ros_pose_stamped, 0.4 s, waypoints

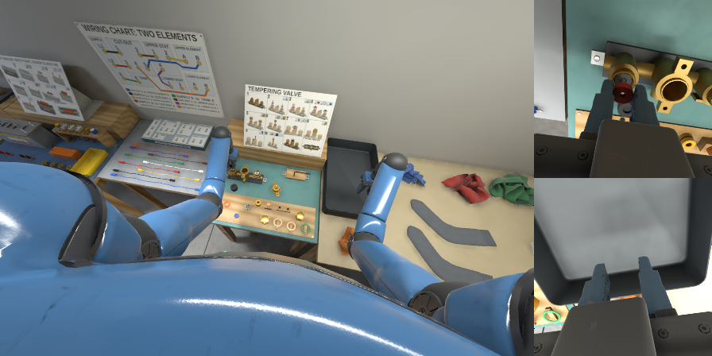R 530 -361 141, 0 0 -100, 0 -100 0, 36. L 578 297 100, 0 0 -100, 0 -100 0, 23. Base. Head 11 60. Camera 95 12 882, 49 9 -87, 19 -98 0
right_pose: {position: {x: 0.5296, y: -0.3606, z: 0.1415}, orientation: {x: -1.000, y: 0.000, z: 0.001, w: 0.000}}
right_gripper: {position: 0.0356}
left_pose: {position: {x: 0.5780, y: 0.2969, z: 0.0997}, orientation: {x: 1.000, y: 0.002, z: -0.001, w: 0.001}}
left_gripper: {position: 0.0230}
base: {forward: 0.0000, left: 0.0000, turn_left: 0.000}
head: {pan: 0.188, tilt: 1.050}

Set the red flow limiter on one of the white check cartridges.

right_pose: {position: {x: 0.5296, y: -0.3605, z: 0.1418}, orientation: {x: -1.000, y: 0.000, z: 0.000, w: 0.000}}
left_pose: {position: {x: 0.5783, y: 0.2949, z: 0.0857}, orientation: {x: 1.000, y: 0.000, z: 0.000, w: 0.000}}
left_gripper: {position: 0.0201}
base: {forward: -0.0001, left: -0.0001, turn_left: 0.000}
head: {pan: 0.187, tilt: 1.050}
